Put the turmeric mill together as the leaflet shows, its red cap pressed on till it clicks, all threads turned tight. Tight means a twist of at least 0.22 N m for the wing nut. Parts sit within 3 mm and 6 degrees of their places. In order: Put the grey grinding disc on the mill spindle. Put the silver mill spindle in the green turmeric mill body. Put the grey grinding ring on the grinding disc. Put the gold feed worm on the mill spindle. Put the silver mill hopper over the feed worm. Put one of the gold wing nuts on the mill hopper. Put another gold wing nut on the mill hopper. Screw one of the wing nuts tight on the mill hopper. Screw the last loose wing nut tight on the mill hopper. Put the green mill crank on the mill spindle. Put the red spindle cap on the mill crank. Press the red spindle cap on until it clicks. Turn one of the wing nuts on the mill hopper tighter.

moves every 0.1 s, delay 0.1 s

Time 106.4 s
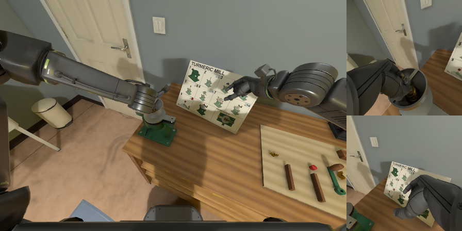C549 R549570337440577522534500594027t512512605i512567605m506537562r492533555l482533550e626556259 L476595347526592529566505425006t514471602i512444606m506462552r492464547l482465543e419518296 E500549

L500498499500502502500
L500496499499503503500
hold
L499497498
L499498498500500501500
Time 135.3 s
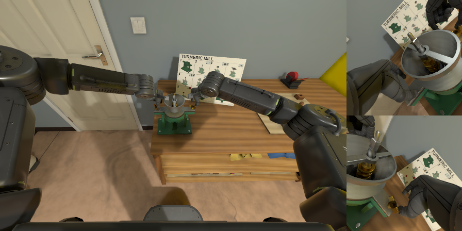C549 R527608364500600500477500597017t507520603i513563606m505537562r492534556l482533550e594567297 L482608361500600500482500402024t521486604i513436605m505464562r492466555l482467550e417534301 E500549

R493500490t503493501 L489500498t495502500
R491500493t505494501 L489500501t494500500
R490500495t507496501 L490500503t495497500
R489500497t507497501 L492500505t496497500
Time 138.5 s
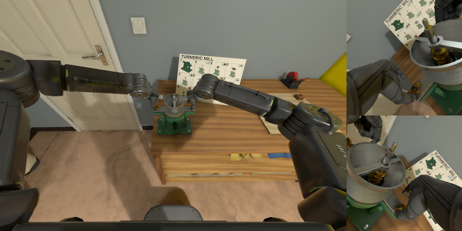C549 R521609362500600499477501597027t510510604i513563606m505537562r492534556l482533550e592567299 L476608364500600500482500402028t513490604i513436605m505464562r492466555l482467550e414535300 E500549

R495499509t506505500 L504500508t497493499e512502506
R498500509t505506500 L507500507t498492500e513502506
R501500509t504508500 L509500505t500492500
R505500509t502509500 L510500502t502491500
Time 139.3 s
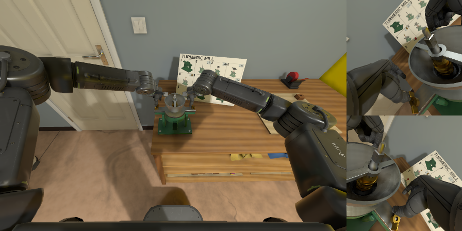C549 R522608368500600499477501597022t518515605i513563606m505537562r492534556l482533550e590567301 L481608367500600500481500402020t507482604i513436605m505464562r492466555l482467550e420534302 E500549

R511500497t495505499e505496498 L508500490t508498500
R509500497t493502499e503496499 L506501491t509502500
R506500497t492500500e500500500 Lt508505501
Rt492497500e498501501 Lt506507501
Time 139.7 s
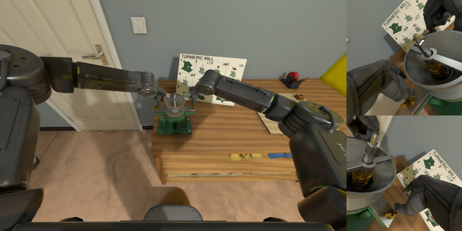C549 R525608368500600500477500597015t516522604i513563606m505537562r492534556l482533550e592566299 L483608365500600500481500402014t513477603i513436605m505464562r492466555l482467550e420534302 E500549

Rt494495500 Lt504508501
Rt495494500 Lt503508501
Rt496493500 Lt502508501
R502500496t497492500 L500501495t501508501
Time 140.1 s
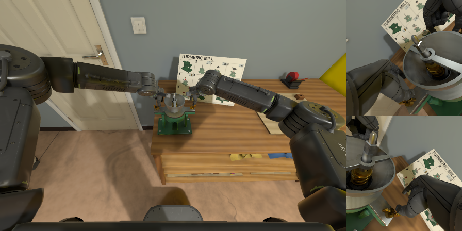C549 R525608368500600500477500597017t511520604i513563606m505537562r492534556l482533550e592566299 L483608365500600500481500402019t516482604i513436605m505464562r492466555l482467550e420534302 E500549

R505500493 L499501491t500507500
R506500490501500500500t498492501 L498501489
R505500488 L496501488t499505500
R502500488t500493501 L493501489t498504500
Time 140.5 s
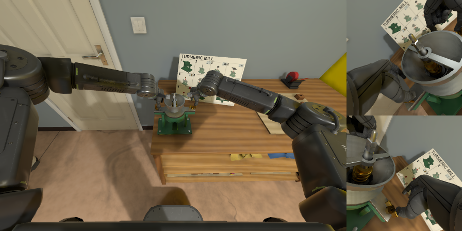C549 R526608366500600500477500597021t510516604i513563606m505537562r492534556l482533550e593566298 L483608363500600500481500402023t516486604i513436605m505464562r492466555l482467550e419534302 E500549

R498500488 L491501492500500499500t497504500
R496500489t502496500 L489500495t496502500
R493500490t503498500 L488500498
R491500492t505499500 L489500500t495500500
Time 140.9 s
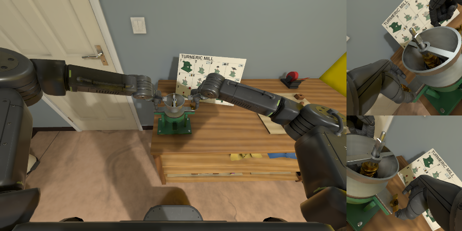C549 R526608363500600500477500597026t508511604i513563606m505537562r492534556l482533550e595566297 L480608361501600500482500402026t515488605i513436605m505464562r492466555l482467550e416534300 E500549

R489500494t505500500 L490500502t495499500
R489500497t506501500 L491500505e500500500
R489500499t506502500 L493500507t495498500
R489500502 L495500508t495497500
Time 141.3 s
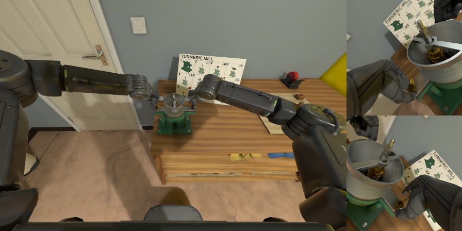C549 R523608362500600500477500597026t510512604i513563606m505537562r492534556l482533550e594567298 L477609362501600500482500402026t514489605i513436605m505464562r492466555l482467550e413534300 E500549

R491500505t505503500 L498500509t495496499
R492499507t505503500 L500500509t495495499
R494499509500500500500t505504500 L503500509t496494499
R497499510t504505500 L506500507t498493499
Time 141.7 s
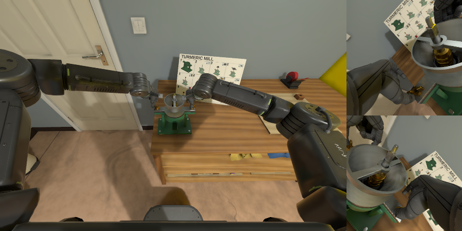C549 R520609364500600500477500597026t513511604i513563606m505537562r492534556l482533550e591567300 L476609366501600500482500402027t510489605i513436605m505464562r492466555l482467550e415534300 E500549

R501500510t503506500 L509500505t500492499
R504500509t501507500 L510500503
R507500507t500507500 L511500501t503492500
R508500505t498507500 L511500498t504493500
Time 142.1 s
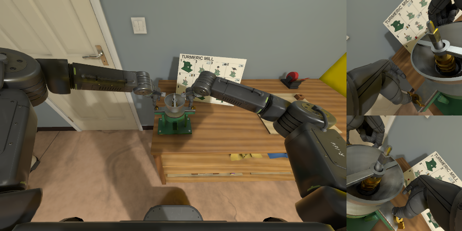C549 R520608367500600500477500597025t517512605i513563606m505537562r492534556l482533550e589567301 L479609368501600500481500402024t507487604i513436605m505464562r492466555l482467550e418535302 E500549

R510500504t497507499 L511500495t506493500
R511500501t496506499 L509500492t507496500
R512500498t495505499 L508500489t508498500
R512501495t494503499 L506500488t509500501
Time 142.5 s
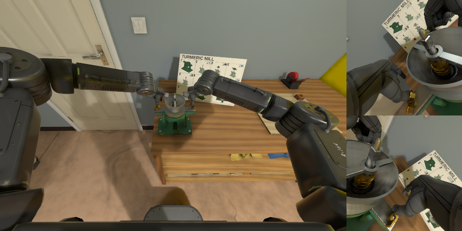C549 R523608368500600500477500597020t518518604i513563606m505537562r492534556l482533550e591567300 L482609366501600500481500402016t508479603i513436605m505464562r492466555l482467550e420535302 E500549

R511501493t493501500 L504500487t509504501e502498500
R509501490t492498500 L501501487t508507501
R507501488t492495501 L497502487t506509501
R504501487t493492501 L494502489t504510501
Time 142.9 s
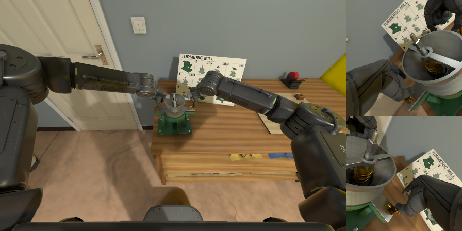C549 R526608366500600500477500597014t513524603i513563606m505537562r492534556l482533550e593567298 L483608363501600500481500402015t516478604i513436605m505464562r492466555l482467550e419533302 E500549

R499501487t496491501 L491501491t501510501
R496501488t498491500 L490501494t499509501
R493500490t501491500 L488500497t496506501
R491500492 L489500500t495504500
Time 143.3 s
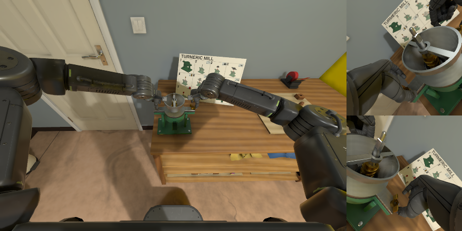C549 R526608363500600500477500597020t507517604i513563606m505537562r492534556l482533550e595567297 L480609361501600500482500402024t519487605i513436605m505464562r492466555l482467550e416533300 E500549

R489500494t504495500e493497505 L490500502t493502500
R489500497t506497501e491498506 L491500505t493501500
R489500500t506499501 L493500507t493499500
R490500503t507500501 L495500508t493498500
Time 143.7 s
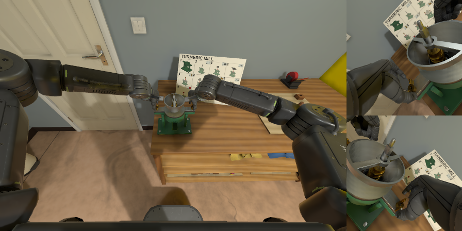C549 R523609361500600500477500597026t508511604i513563606m505537562r492534556l482533550e594567298 L477609362501600500482500402027t516490605i513436605m505464562r492466555l482467550e414534300 E500549

R491500505t507502500 L497500509t493496499
R493500505t506503500 L499500507t493495499
Rt506505500 L500500505t495493499
R498499501t505506500 Lt497492499
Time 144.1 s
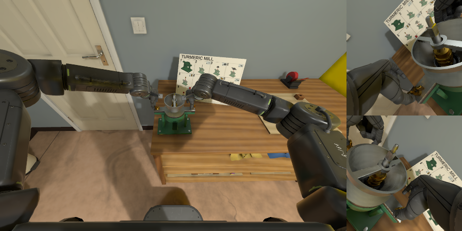C549 R520609363500600500477500597028t512510605i513563606m505537562r492534556l482533550e591567300 L476609365501600500482500402028t510490605i513436605m505464562r492466555l482467550e415534300 E500549

Rt504507500 Lt499492499
Rt503507500 Lt500492499
Rt502507499 Lt501493499
Rt501507499 Lt502493500
